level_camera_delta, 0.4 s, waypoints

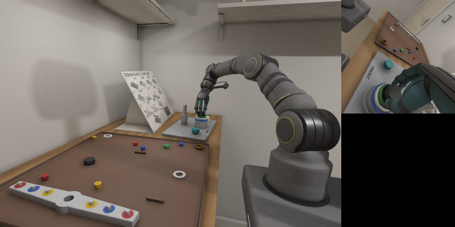R 153 197 870, 0 100 1, -66 0 -75, 25, tips 13 19 104, 20 57 106, 5 58 105. Base. Camera 283, 1 23 97, 100 -3 0

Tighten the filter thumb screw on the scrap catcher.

R500500499500568500485t501514497i499492498m500495498 B500500500
